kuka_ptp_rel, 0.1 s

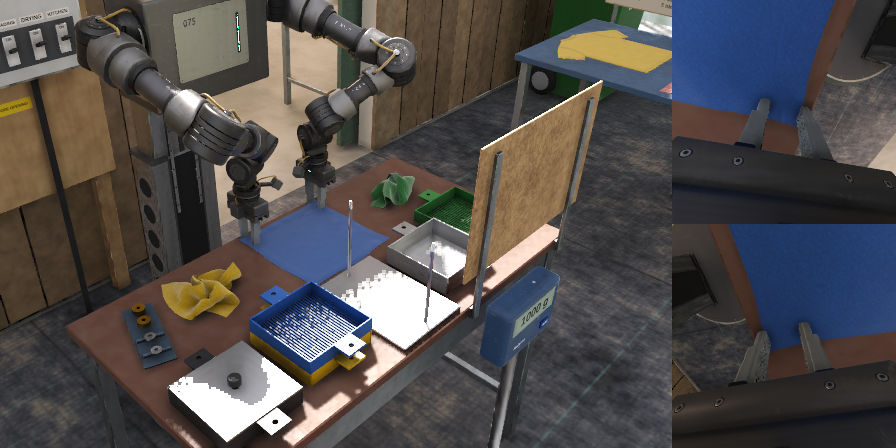R joints 77 0 -126 113 -61 -26 111, 309 -67 14, 0 0 -100, 100 0 0, 35. L joints 75 19 -127 123 -61 -34 100, 305 175 14, 0 0 -100, -100 -1 0, 33. Torso joints 827. Base. Camera 1514 -995 1049, -58 60 -55, 72 70 1

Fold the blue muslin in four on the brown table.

R: PTP_REL {A1 -0.07, A2 -0.02, A3 -0.04, A4 -0.06, A5 0.02, A6 -0.06, A7 -0.03}
L: PTP_REL {A1 -0.05, A2 0.01, A3 -0.02, A4 -0.05, A5 0.05, A6 -0.05, A7 -0.31}
L: GRIP(36.0)
